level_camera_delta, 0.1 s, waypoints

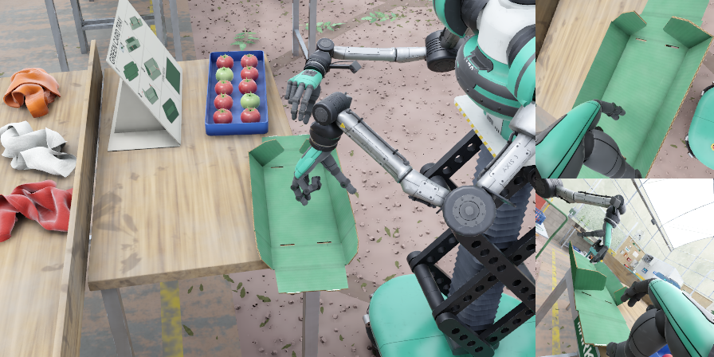R 72 945 1478, -25 79 -56, -31 -62 -72, 65, tips 15 7 125, 24 87 125, 6 87 125, -10 40 66, -21 39 60. L 114 922 1130, 41 88 -23, 81 -47 -34, 96, tips 15 12 123, 24 -106 124, 6 -107 125, -10 -40 66, -21 -39 59. Base. Camera 1003, -1 61 79, 100 2 0

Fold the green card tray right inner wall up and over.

R501506499501500500501t500500500i499500501m500500500r500500500l500500500 L501504500501499502499t500500500i500499500m500500499r500501500l501501499 B500500500
